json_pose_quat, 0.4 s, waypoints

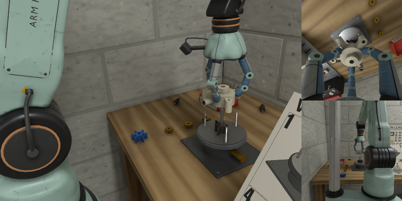R 391 119 177, 0 0 -100, 78 63 0, 53, tips 0 -35 146, 30 17 146, -30 18 146. Base. Camera 119 -375 421, 16 89 -42, 97 -21 -9
{"arm": {"position": [0.391, 0.119, 0.177], "rotation": [0.001, 0.433, 0.901, 0.001], "gripper": 0.053, "thumb": [0.000, -0.035, 0.146], "index": [0.030, 0.017, 0.146], "middle": [-0.030, 0.018, 0.146]}, "base": [0.000, 0.000, 0.000]}

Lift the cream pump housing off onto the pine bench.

{"arm": {"position": [0.332, 0.258, 0.138], "rotation": [0.004, 0.433, 0.901, -0.002], "gripper": 0.040, "thumb": [0.000, -0.020, 0.141], "index": [0.010, 0.005, 0.138], "middle": [-0.010, 0.006, 0.139]}}
